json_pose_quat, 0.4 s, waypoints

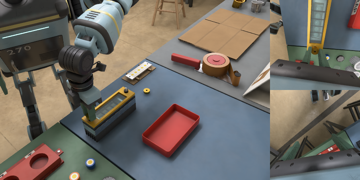R 394 -177 157, 0 0 -100, 0 100 0, 110. L 577 111 108, 0 0 -100, 95 30 0, 23. Base. Camera 1181 37 715, -70 27 -66, 40 91 -5
{"right": {"position": [0.394, -0.177, 0.157], "rotation": [0.000, 0.000, 1.000, 0.000], "gripper": 0.110}, "left": {"position": [0.577, 0.111, 0.108], "rotation": [0.002, 0.592, 0.806, 0.001], "gripper": 0.023}, "base": [0.000, 0.000, 0.000]}

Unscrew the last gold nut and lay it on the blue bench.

{"left": {"position": [0.576, 0.110, 0.110], "rotation": [0.003, 0.711, 0.703, 0.001], "gripper": 0.038}}
